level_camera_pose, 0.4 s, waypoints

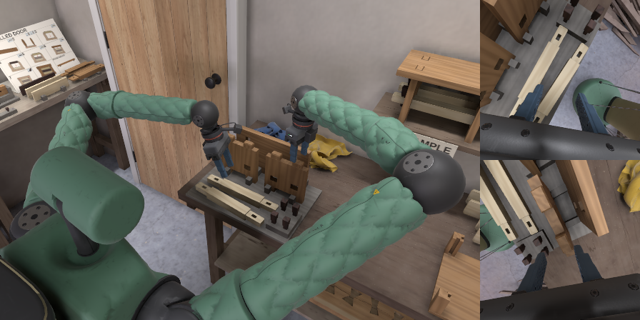R 194 760 949, 0 100 0, 72 1 69, 46. L -47 808 936, 31 94 -16, -30 -6 -95, 54. Base. Camera 989, 0 64 77, 100 0 0
R548690487500600500572501569046 L488702484531594484470494405054 B500500500

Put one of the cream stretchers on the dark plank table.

R540694496500600500555501583046 L488723481533591475443498418054 B500499500
